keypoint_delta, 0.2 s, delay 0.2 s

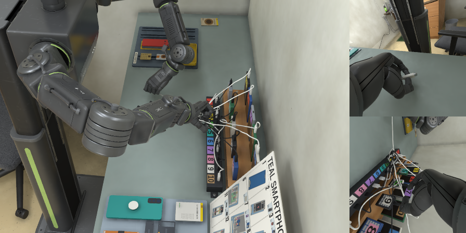R 108 926 885, 67 74 -10, 14 0 99, 9, tips 14 24 90, 15 55 91, 5 36 63, -8 34 56, -18 33 50. L -86 1073 1212, -24 94 25, 72 0 70, 0, tips 13 -31 90, 16 -44 91, 5 -38 53, -8 -36 47, -18 -35 43. Base. Camera 1109, 0 71 71, 100 0 0

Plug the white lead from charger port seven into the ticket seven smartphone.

R500500500501500505500500496t500500501i500500500m500500500r500500499l501500499 L525504473503501503497501497t503488494i502511493m500500500r500500500l500499500 B500500500
